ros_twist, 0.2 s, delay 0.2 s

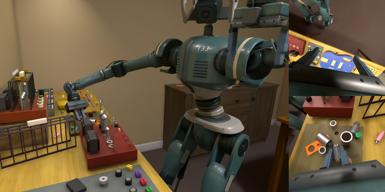R 461 -433 16, -11 61 -79, 98 18 0, 21. L 252 332 408, 0 0 -100, 0 100 0, 110. Base. Camera 767 612 437, -54 -80 -25, -83 56 2

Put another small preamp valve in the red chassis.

right_twist: {linear: {x: 0.001, y: 0.001, z: 0.029}, angular: {x: 0.00, y: 0.00, z: 0.00}}
right_gripper: {position: 0.000}
left_twist: {linear: {x: 0.000, y: 0.000, z: 0.000}, angular: {x: 0.00, y: 0.00, z: 0.00}}
left_gripper: {position: 0.110}
cmd_vel: {linear: {x: 0.000, y: 0.000}, angular: {z: 0.00}}
